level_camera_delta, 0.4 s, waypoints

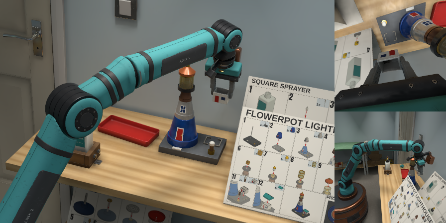R 229 842 1654, 7 98 20, -94 0 34, 49. Camera 1069, 3 49 87, 100 -5 0

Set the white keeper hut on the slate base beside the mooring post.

R490610500496497502490
